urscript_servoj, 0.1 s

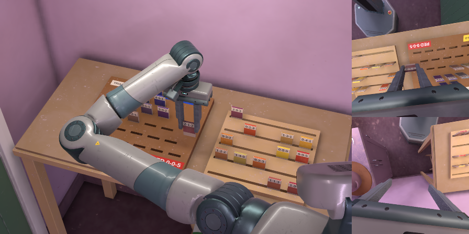R joints 103 11 -85 70 -81 102 -120, 681 -21 241, 0 0 -100, 0 100 0, 128. L joints -27 82 46 121 94 -109 43, 375 554 142, 0 -2 -100, -28 96 -2, 37. Torso joints 634. Base. Camera -500 -86 1316, 54 43 -72, 59 -81 -3
servoj([1.7974, 0.1975, -1.4770, 1.2189, -1.4079, 1.7742, -2.0926]) # right
rq_move(0) # right
servoj([-0.4753, 1.4307, 0.8094, 2.1044, 1.6450, -1.9089, 0.7506]) # left
rq_move(181) # left
set_torso([0.634])
set_base([0.000, 0.000, 0.0000])

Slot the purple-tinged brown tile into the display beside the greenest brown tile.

servoj([-0.4608, 1.3956, 0.8288, 1.9331, 1.5468, -1.9627, 0.5389]) # left
rq_move(199) # left
set_base([0.000, 0.000, 0.0003])
